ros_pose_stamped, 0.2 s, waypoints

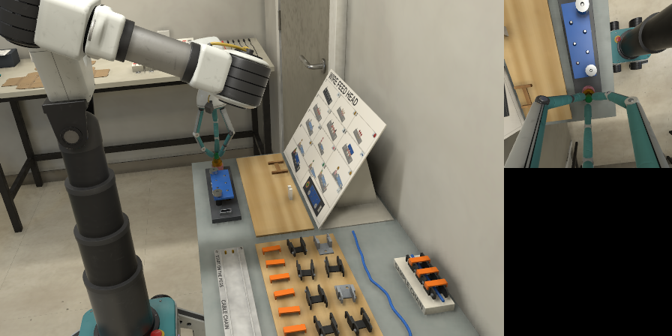R 331 152 82, 0 0 -100, -78 62 0, 16, tips 0 -13 199, 12 8 199, -14 8 200. Camera 279 -1098 715, 11 87 -49, 99 -15 -5
pose: {position: {x: 0.3313, y: 0.1522, z: 0.0819}, orientation: {x: 0.436, y: -0.900, z: -0.001, w: 0.001}}
gripper: {position: 0.0162}
thumb: {thumb_x: 0.0000, thumb_y: -0.0128, thumb_z: 0.1990}
index: {index_x: 0.0122, index_y: 0.0085, index_z: 0.1993}
middle: {middle_x: -0.0139, middle_y: 0.0078, middle_z: 0.1996}

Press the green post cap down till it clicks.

pose: {position: {x: 0.3309, y: 0.1537, z: 0.0896}, orientation: {x: 0.436, y: -0.900, z: -0.001, w: 0.002}}
gripper: {position: 0.0191}
thumb: {thumb_x: 0.0000, thumb_y: -0.0158, thumb_z: 0.1991}
index: {index_x: 0.0133, index_y: 0.0087, index_z: 0.1993}
middle: {middle_x: -0.0142, middle_y: 0.0079, middle_z: 0.1995}
